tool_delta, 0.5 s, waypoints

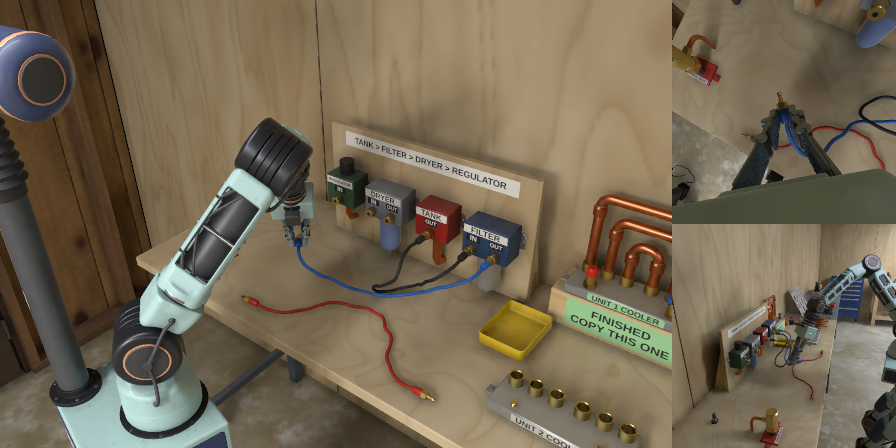R -127 828 1295, -1 91 42, 100 0 1, 16. Base. Camera 992, -2 52 85, 100 4 0

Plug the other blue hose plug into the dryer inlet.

R546599514472501558484 B500500500
